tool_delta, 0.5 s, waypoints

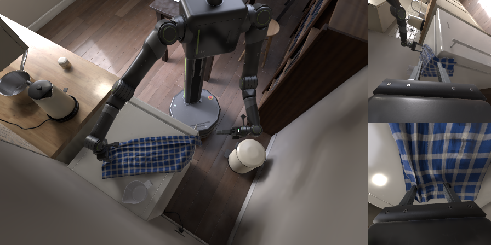R -421 1088 275, 0 100 0, 23 0 -97, 69. L 217 1047 395, -99 16 1, 15 95 26, 37. Camera 1103, 1 92 40, 100 -1 0

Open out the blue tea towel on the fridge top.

R500509501501500500538 L500500500
